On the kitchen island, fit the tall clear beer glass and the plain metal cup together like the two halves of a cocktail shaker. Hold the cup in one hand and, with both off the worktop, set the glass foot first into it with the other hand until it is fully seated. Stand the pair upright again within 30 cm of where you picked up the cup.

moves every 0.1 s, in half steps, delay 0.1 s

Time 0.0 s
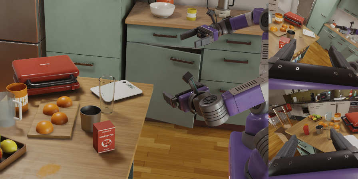C525 R565661719415518451450500586094e646624684 L542655584468519593590475536094e631622545

hold
R494502498501502498500 L497504508
R485506497501504496500 L492508519496498499500
R471514496500508493500 L485516538492496497500
R456520496501512488500 L477524560490494497500
R440526491501516481500 L470530577486492495500
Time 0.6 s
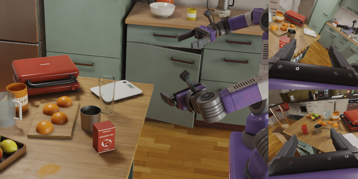C525 R561663718414522454454501589094e646624684 L540658589467523592589476538094e630622545

R428532487502520480500 L466536589484490496500
R421536487504522478500 L462538594482490494500
R419538489503522475500 L461540595482490494500
R419538489503522475500 L461540595484490496500
R419538489502524477500 L461542592484488498500
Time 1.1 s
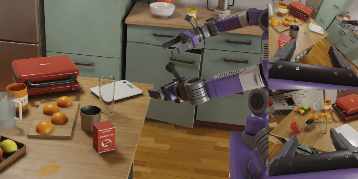C525 R541672715413541471471507595094e644623683 L530668613461538584584478549094e623622545

R422536488503524475500 L459544588484486498500
R422536488503522475500 L457546587484484498500
R421536490502522477500 L454550585488482499500
R419536489502524477500 L450552583489482502500
R421534487504524478500 L450556580490480503500
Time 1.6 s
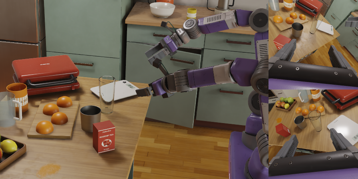C525 R520682712421560489493509599094e635626690 L519680637451549572577484562094e603624548

R423534487504524478500 L447558577493478507500
R431534490504522478500 L448560566494476508500
R437532492502520480500e416516476 L453556552495478506500
R444530492501518481500e414512455 L457552543497480508500
R444528489501518481500e406516432 L452556542499476512500e443538565
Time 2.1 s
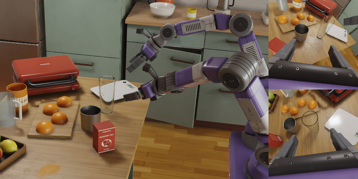C525 R500691709435575506515506599094e609632688 L505697655435550557563493578094e581631568

R439526488501518481500e396526418 L447566543499472514500
R441524490503516482500e402538420 L444574541501470516500
R449520493503514485500e415544434 L442574532503468520500
R465516494503512490500e436542452 L445572525505468521500
R476510495502508494500e458532470 L448568517505470521500
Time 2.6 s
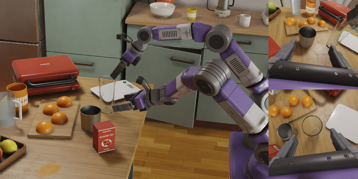C525 R487697706447584514528501596094e589640672 L492713664417539540543499590094e568644585

R488506499501504496500e477520484 L455562512504472518500
L463552510504476515500
L474540509503482512500
L482526504501488508500
R500500500 L489512502501494506500
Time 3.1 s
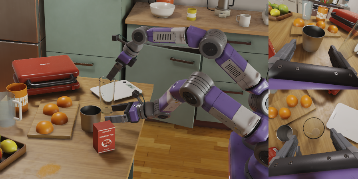C525 R484698706450585516531500595094e583644667 L482727667406526522522500597094e560663601

hold
L500502500
hold
hold
L493504503
L485510504
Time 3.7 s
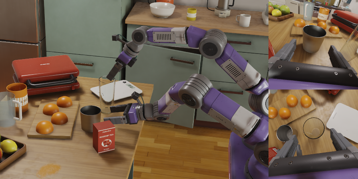C525 R484698706450585516531500595094e583644667 L480728668405524520521500598094e560666604

R496508502 L467518508
R492518504 L450524511
R483532507e481524496 L439526513
R476546510 L435522515
R472554512 L442516512
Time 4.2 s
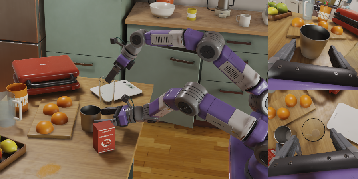C525 R482703707450585516531500595094e581647667 L469734670405524520521500598094e557675606

R469554512 L454512509
R473544510502500501500 L468508507
R481532506 L478506504
R488522503 L483504503
R490516503 L486504502
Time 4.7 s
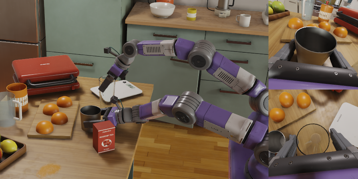C525 R475715709450585517531500595094e573658670 L459736672405524520521500598094e556687609

R493510503 L490502503
R497504500
hold
R500500500500500500460 L500498500500500500460
R500500500500500500460 L500500500500500500460
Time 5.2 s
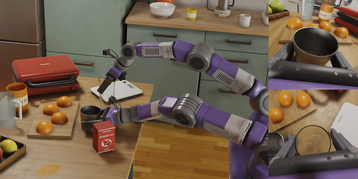C525 R474716709449585517531500595094e572660670 L457736673405524520521500598094e556688610

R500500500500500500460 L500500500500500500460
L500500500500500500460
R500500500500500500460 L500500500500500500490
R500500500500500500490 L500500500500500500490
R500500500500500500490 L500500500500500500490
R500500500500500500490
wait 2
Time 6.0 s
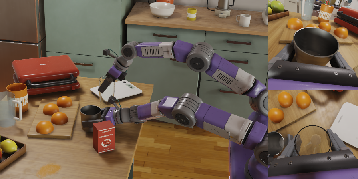C525 R474716709449585517531500595076e572660670 L457737673405524520521500598089e556688610

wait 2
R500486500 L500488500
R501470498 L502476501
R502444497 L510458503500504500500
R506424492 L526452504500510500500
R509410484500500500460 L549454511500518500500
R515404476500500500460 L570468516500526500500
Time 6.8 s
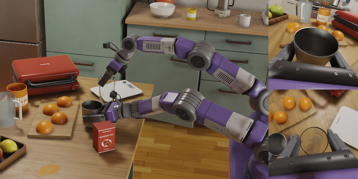C525 R475703708449585516531500595077e574656670 L461728674406524525526500597089e557676605

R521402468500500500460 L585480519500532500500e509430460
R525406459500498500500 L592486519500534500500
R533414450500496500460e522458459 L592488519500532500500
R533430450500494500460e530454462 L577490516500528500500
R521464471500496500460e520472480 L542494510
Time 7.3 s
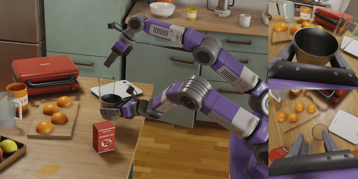C525 R482679698449584516529500596037e580646662 L484723678417524550552500586089e558662595

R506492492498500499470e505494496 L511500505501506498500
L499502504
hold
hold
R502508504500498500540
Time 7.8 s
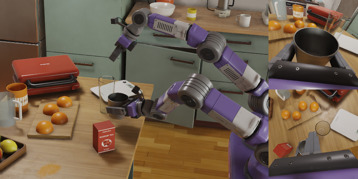C525 R483676695449585515528500596000e581646661 L487722679419524554556499583089e558661594

R502520511500496503540
R503536520500494503540
R505548523502490504540
R506560529501488506540
R507566532501488506540
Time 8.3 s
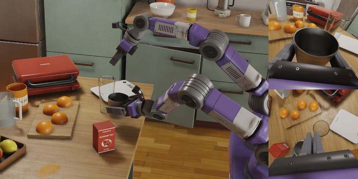C525 R484685700446583512522500598022e584642663 L487722679419524554556499583089e558661594

R507560532501490506540
R505548523502490504540
R504534518500492503536
R503522512500496503500
R501512506
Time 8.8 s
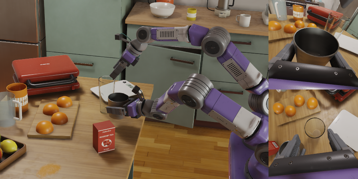C525 R485698706442581508514500599093e586642668 L487722679419524554556499583089e558661594

hold
hold
hold
R494508501
R486520502500498500500
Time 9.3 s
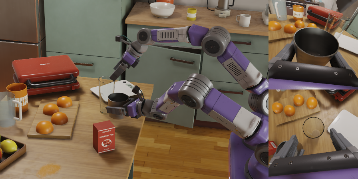C525 R485699707441581508514500599094e585642668 L487722679419524554556499583089e558661594

R475536504
R468548507
R464552506
R465548504501500498500
R472538505
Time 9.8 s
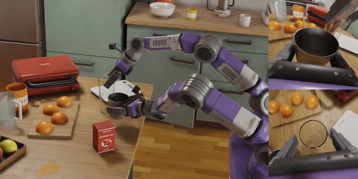C525 R478710708442581508513500599094e579650670 L487722679419524554556499583089e558661594

R480528503
R486518502499500502500
R490514500
hold
hold
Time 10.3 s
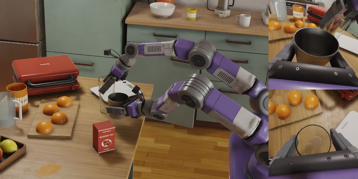C525 R473716708442581507513500599094e574657671 L487722679419524554556499583089e558661594

hold
R502500501500500500460
R499500502500500500460
R499500502500500500460
R500500500500500500460
R501500498500500500460
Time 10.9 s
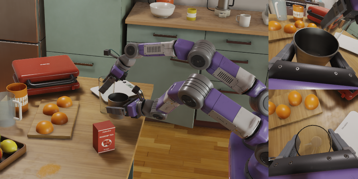C525 R473716709442581507513500599078e574658671 L487722679419524554556499583089e558661594

R501500498500500500490
R500500500500500500490
R500500500500500500490
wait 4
R500488500
R500472500
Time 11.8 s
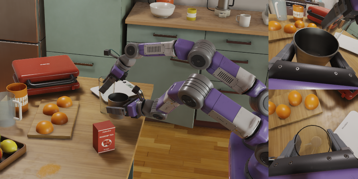C525 R473716709442581507513500599077e574657671 L487722679419524554556499583089e558661594

R501446498
R504426495
R508410489
R513402482
R519400474
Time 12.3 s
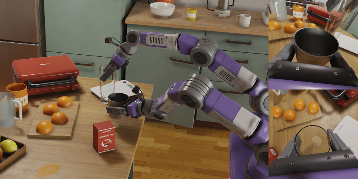C525 R475699707442581507513500599077e576654671 L487722679419524554556499583089e558661594

R523402468
R527412455500498500500
R529424442
R532446425500498500500
R532468415500496500500
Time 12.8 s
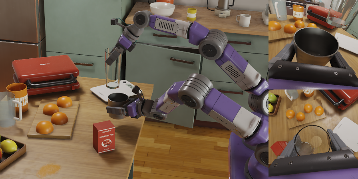C525 R482675693442581507512500599077e585641663 L487722679419524554556499583089e558661594

R527490421
R522502435
R514506453498498499500
R509504470
R505502486
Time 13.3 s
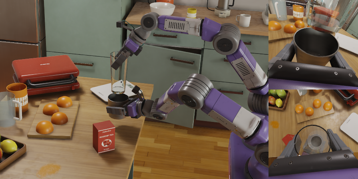C525 R487674677442581505509500600077e593634654 L487722679419524554556499583089e558661594

hold
hold
R500510500
R500526500503500500500
R501546498
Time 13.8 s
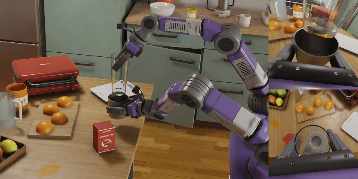C525 R487677677442581506509500600077e594634653 L487722679419524554556499583089e558661594

R500562500
R500570500
R502570501
R503560500
R502546501
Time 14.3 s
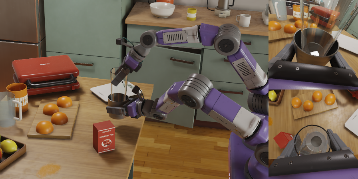C525 R487693677442581506509499600077e593634652 L487722679419524554556499583089e558661594

R502532501
R500522500
R501516498
R501514498
hold
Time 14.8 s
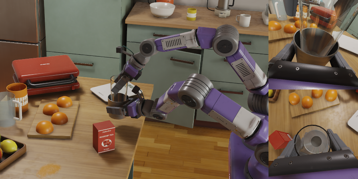C525 R488701677442581506509499600077e592635653 L487722679419524554556499583089e558661594

R500502500
hold
hold
R500500500500500500516
hold
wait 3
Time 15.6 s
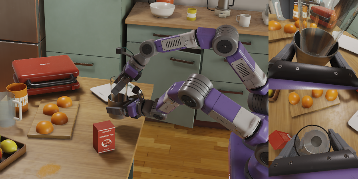C525 R488701677442581506509499600093e592635653 L487723679419524554556499583089e558661594

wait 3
R507490500
R516478499 L500500500
R530460497 L503508500
R541444495 L503522500
R551432495e554466490 L501538498
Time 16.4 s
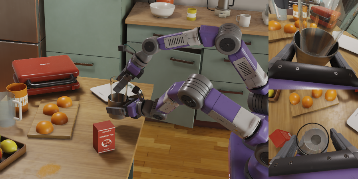C525 R492695676442581506509499600093e598631652 L487724679419524554556500583089e558663595

R553428494e556470481 L500548500
R549434493e550474485 L500546500
R540444496e541482488 L500536500
R528460498e527490487 L500526500
R518476498e515494489 L500520500500500500510
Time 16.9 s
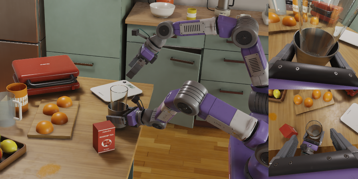C525 R503679675441581506509500600093e609625649 L487734679419524554556499583089e555669596

R508488499e507498493
R503496500
L501502498
hold
hold
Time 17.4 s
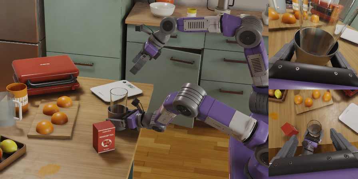C525 R506676675442581506509499600093e611624648 L487737679419524554556500583094e554671597

hold
L509498494
L519494487
L535488476
L549482466
L562468458
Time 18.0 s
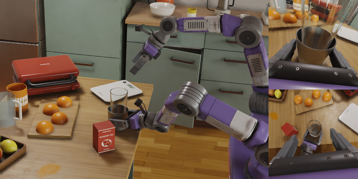C525 R506676675442581506509499600093e611624648 L493735675419524554556499583094e555666593

L569454456e525434469
L564448460
L551450467
L535462476
L522476484
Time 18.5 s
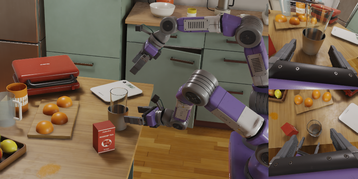C525 R506676675442581506509499600093e611624648 L507724666419524554556499583094e561653586

L510488493
hold
hold
hold
hold
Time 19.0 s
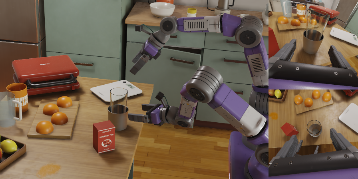C525 R506676675442581506509499600093e611624648 L510721664419524554556499583094e563650584

hold
hold
hold
hold
hold
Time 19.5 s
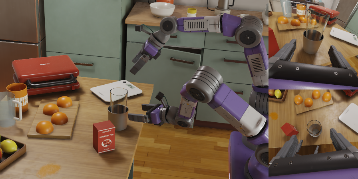C525 R506676675442581506509499600093e611624648 L510721664419524554556499583094e563650584

done
